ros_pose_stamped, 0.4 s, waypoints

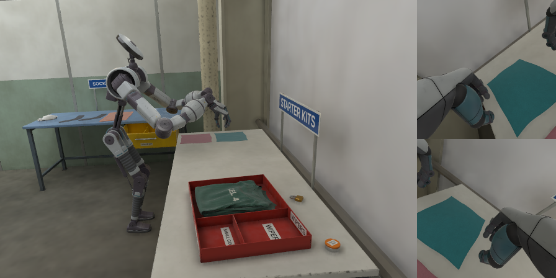R 781 -119 941, 0 -1 -100, 99 10 -1, 34, tips 22 31 153, 30 85 154, 6 86 154. L 787 159 940, 0 0 -100, -100 9 0, 34, tips 21 -31 153, 30 -85 155, 6 -86 154. Base. Camera 641 -2422 1539, 1 96 -29, 100 -2 -4
right_pose: {position: {x: 0.7814, y: -0.1187, z: 0.9414}, orientation: {x: 0.670, y: 0.742, z: -0.005, w: 0.001}}
right_gripper: {position: 0.0342}
right_thumb: {thumb_x: 0.0215, thumb_y: 0.0307, thumb_z: 0.1527}
right_index: {index_x: 0.0301, index_y: 0.0851, index_z: 0.1543}
right_middle: {middle_x: 0.0058, middle_y: 0.0856, middle_z: 0.1541}
left_pose: {position: {x: 0.7866, y: 0.1595, z: 0.9402}, orientation: {x: -0.673, y: 0.739, z: -0.003, w: 0.001}}
left_gripper: {position: 0.0337}
left_thumb: {thumb_x: 0.0213, thumb_y: -0.0311, thumb_z: 0.1534}
left_index: {index_x: 0.0297, index_y: -0.0848, index_z: 0.1549}
left_middle: {middle_x: 0.0057, middle_y: -0.0856, middle_z: 0.1543}
base: {forward: 0.0000, left: 0.0000, turn_left: 0.000}

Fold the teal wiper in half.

right_pose: {position: {x: 0.9285, y: -0.0745, z: 0.8894}, orientation: {x: 0.667, y: 0.745, z: 0.004, w: 0.005}}
right_gripper: {position: 0.0343}
right_thumb: {thumb_x: 0.0214, thumb_y: 0.0301, thumb_z: 0.1530}
right_index: {index_x: 0.0301, index_y: 0.0844, index_z: 0.1545}
right_middle: {middle_x: 0.0058, middle_y: 0.0858, middle_z: 0.1542}
left_pose: {position: {x: 0.9241, y: 0.1297, z: 0.8871}, orientation: {x: -0.673, y: 0.740, z: -0.008, w: 0.006}}
left_gripper: {position: 0.0335}
left_thumb: {thumb_x: 0.0215, thumb_y: -0.0310, thumb_z: 0.1534}
left_index: {index_x: 0.0297, index_y: -0.0846, index_z: 0.1551}
left_middle: {middle_x: 0.0057, middle_y: -0.0859, middle_z: 0.1548}
